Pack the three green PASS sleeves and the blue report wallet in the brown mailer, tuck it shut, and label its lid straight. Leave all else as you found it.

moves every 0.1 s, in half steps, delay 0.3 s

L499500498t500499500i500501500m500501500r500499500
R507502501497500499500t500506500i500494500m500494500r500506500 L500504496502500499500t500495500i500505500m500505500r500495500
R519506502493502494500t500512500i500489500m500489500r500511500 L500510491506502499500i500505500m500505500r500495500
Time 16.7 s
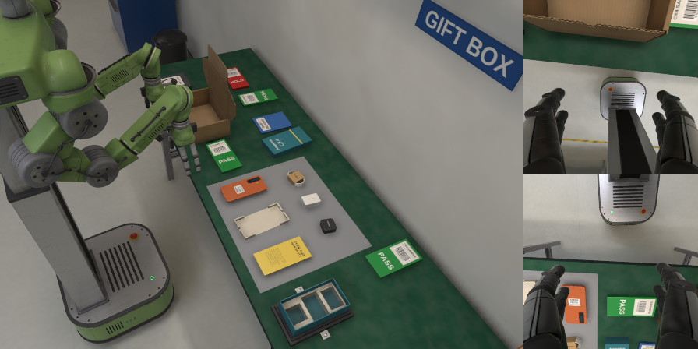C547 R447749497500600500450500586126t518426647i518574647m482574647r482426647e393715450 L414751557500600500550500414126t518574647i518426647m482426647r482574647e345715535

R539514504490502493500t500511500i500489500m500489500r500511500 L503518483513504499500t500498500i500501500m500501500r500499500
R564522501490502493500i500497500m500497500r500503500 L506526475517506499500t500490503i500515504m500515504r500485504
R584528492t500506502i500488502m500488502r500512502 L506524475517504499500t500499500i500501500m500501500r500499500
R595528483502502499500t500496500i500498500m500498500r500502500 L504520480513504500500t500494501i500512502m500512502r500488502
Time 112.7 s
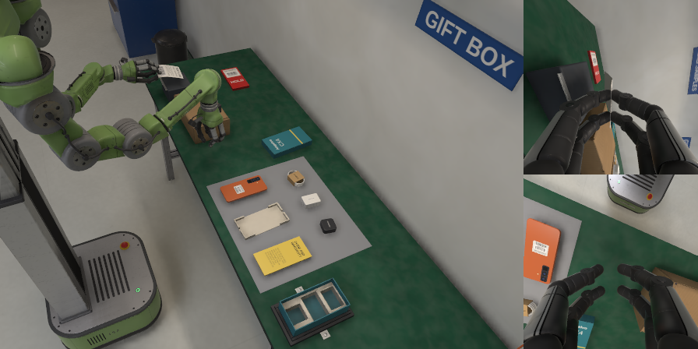C547 R467752524500600500425500566019t518483647i518517646m482517647r482483647e414706471 L403744625589519540529406481000t519506645i518495645m482495645r482505646e336721524

L530466475543526551500
L530470475542530549500
L530472473540534550500
L527472472539536551500
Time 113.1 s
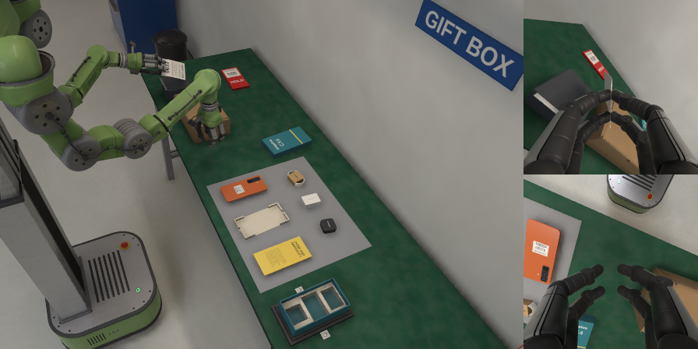C547 R467752524500600500425500566019t518483647i518517646m482517647r482483647e414706470 L409738621586537536551430450000t519506645i518495645m482495645r482505646e336719523

L525474473536538550500
L526474470535542548500
L525472469532544547500
L523470469532546545500
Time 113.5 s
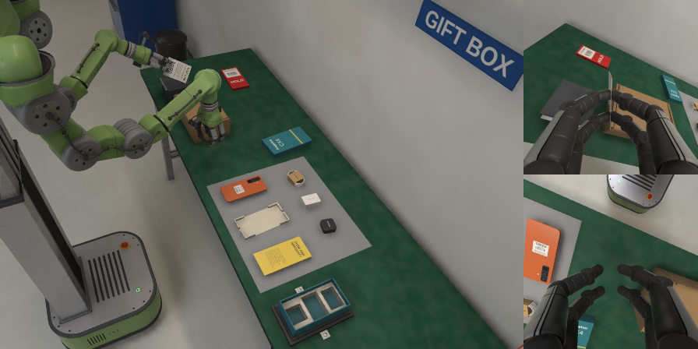C547 R467752524500600500425500566019t518483647i518517646m482517647r482483647e414706470 L416732614573562529552476418000t519506645i518495645m482495645r482505646e339715529

L523468468529550544500
L524466465526552543500
L524462465524554542500
L522460466521558541500
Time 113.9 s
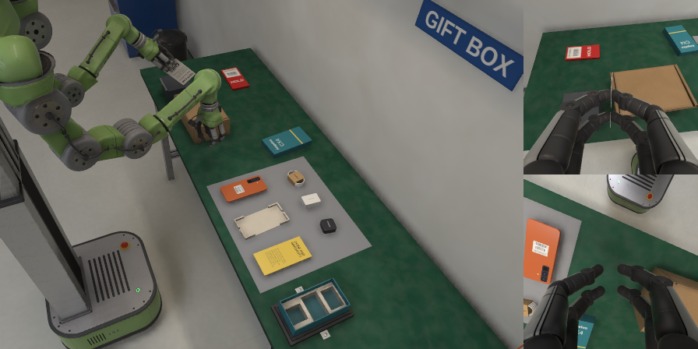C547 R467752524500600500425500566019t518483647i518517646m482517647r482483647e414706470 L421727608558579522522511403000t519506645i518495645m482495645r482505646e345710536

L521458464516558541500
L521460464513558538500i500519490
L519460465511556534500
L515466469508548527500
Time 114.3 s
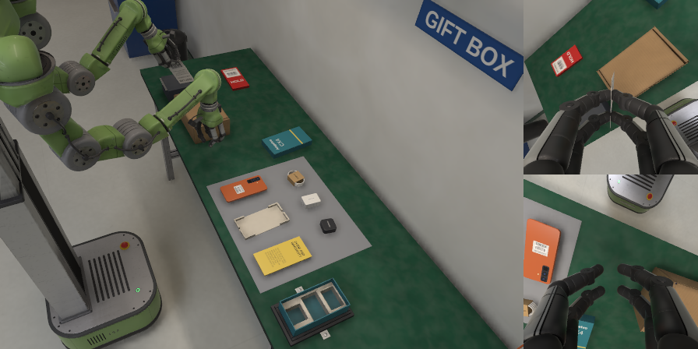C547 R467752524500600500425500566019t518483647i518517646m482517647r482483647e414706470 L426719601539591516474527407000t519506645i518495645m482495645r482505646e355701543

L510476478504534518500
L505486487501520511500
L501492493
hold
